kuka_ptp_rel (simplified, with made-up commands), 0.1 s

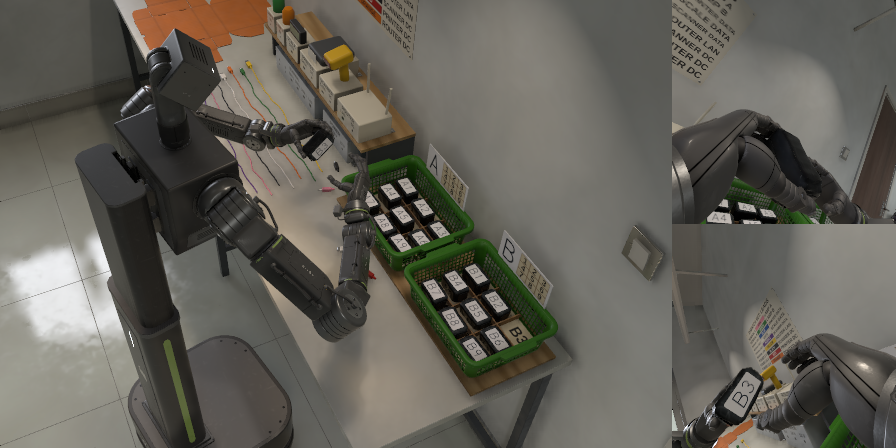R joints 26 49 -56 108 29 26 85, 467 -50 1056, -1 100 0, 87 1 50, 66, tips 13 0 104, 18 78 105, 3 79 105, -11 79 102, -22 77 91. L joints 30 53 -60 112 41 26 76, 457 53 1073, 0 -100 0, -87 0 -50, 79, tips 13 8 104, 18 -83 104, 3 -84 105, -10 -83 102, -23 -76 91. Torso joints 783. Base. Camera -399 -1187 2370, 41 55 -73, 81 -59 1

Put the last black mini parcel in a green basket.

R: PTP_REL {A1 -0.54, A2 -0.53, A3 0.55, A4 -0.28, A5 -0.57, A6 0.65, A7 -1.52}
R: GRIP(57.8)
R: SET_thumb({thumb_x 0.0, thumb_y 6.0, thumb_z 1.0})
R: SET_index({index_x 0.0, index_y -3.0, index_z 1.0})
R: SET_middle({middle_x 0.5, middle_y -1.8, middle_z 0.3})
L: PTP_REL {A1 -0.32, A2 0.05, A3 0.55, A4 1.01, A5 1.50, A6 -2.65, A7 0.19}
L: GRIP(64.2)
